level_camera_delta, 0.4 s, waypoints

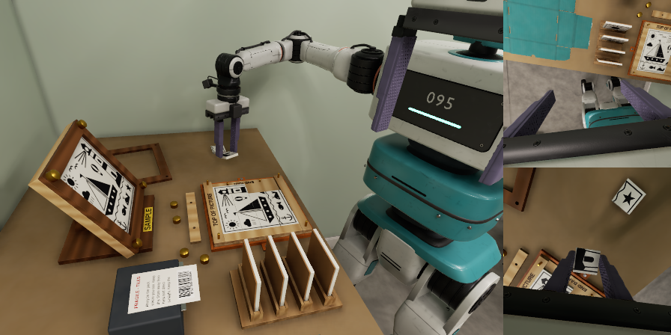R -58 457 818, -3 100 -7, 72 6 69, 47. L 220 154 314, 0 100 0, -52 0 86, 128. Base. Camera 1391, 2 53 85, 100 -5 0

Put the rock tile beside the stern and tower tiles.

R562501422488472504490 L500500500 B500500500
